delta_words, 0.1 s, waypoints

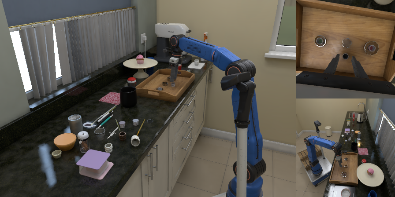R 166 600 1623, -10 99 4, 43 0 90, 51. Camera 666, -1 42 91, 100 2 0

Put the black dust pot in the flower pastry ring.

R right 1 up 1 tipnear 2 tipright 4
